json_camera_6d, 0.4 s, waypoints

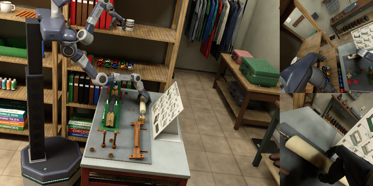R 22 80 2205, -26 85 45, 96 23 12, 58, tips 15 10 124, 24 83 125, 6 83 125, -10 40 66, -21 39 60. L -176 -486 2081, -14 88 46, -91 6 -41, 96, tips 15 12 123, 21 -106 124, 4 -106 125, -13 -107 122, -28 -104 102. Base. Camera 1114, 14 -88 -46
{"right": {"position": [0.022, 0.080, 2.205], "rotation": [0.002, -0.465, 0.886, 0.965, 0.234, 0.120], "gripper": 0.058, "thumb": [0.015, 0.010, 0.124], "index": [0.024, 0.083, 0.125], "middle": [0.006, 0.083, 0.125], "ring": [-0.010, 0.040, 0.066], "little": [-0.021, 0.039, 0.060]}, "left": {"position": [-0.176, -0.486, 2.081], "rotation": [0.386, 0.479, -0.788, -0.911, 0.065, -0.407], "gripper": 0.096, "thumb": [0.015, 0.012, 0.123], "index": [0.021, -0.106, 0.124], "middle": [0.004, -0.106, 0.125], "ring": [-0.013, -0.107, 0.122], "little": [-0.028, -0.104, 0.102]}, "base": [0.000, 0.000, 0.000]}

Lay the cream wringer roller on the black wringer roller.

{"right": {"position": [0.022, 0.082, 2.206], "rotation": [0.001, -0.466, 0.885, 0.965, 0.232, 0.122], "gripper": 0.024, "thumb": [0.015, 0.025, 0.124], "index": [0.024, 0.071, 0.125], "middle": [0.006, 0.074, 0.125], "ring": [-0.010, 0.040, 0.066], "little": [-0.021, 0.039, 0.059]}, "left": {"position": [-0.176, -0.486, 2.081], "rotation": [0.386, 0.479, -0.788, -0.912, 0.066, -0.406], "gripper": 0.096, "thumb": [0.015, 0.012, 0.123], "index": [0.021, -0.106, 0.124], "middle": [0.004, -0.106, 0.125], "ring": [-0.013, -0.107, 0.122], "little": [-0.028, -0.104, 0.102]}, "base": [0.000, 0.000, 0.001]}
